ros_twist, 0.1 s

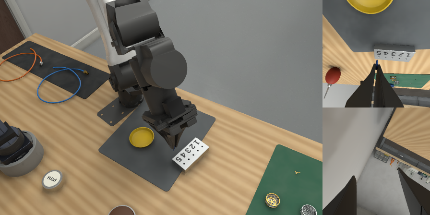R 345 -296 149, 96 3 -27, -20 77 -61, 75. L 277 233 63, 52 -12 -84, 23 97 0, 5. Camera 504 14 519, -51 45 -74, 73 68 -8

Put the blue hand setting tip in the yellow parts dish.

right_twist: {linear: {x: 0.000, y: 0.000, z: 0.000}, angular: {x: 0.00, y: 0.00, z: 0.00}}
right_gripper: {position: 0.075}
left_twist: {linear: {x: -0.179, y: -0.027, z: 0.000}, angular: {x: -0.08, y: 0.08, z: 0.44}}
left_gripper: {position: 0.003}
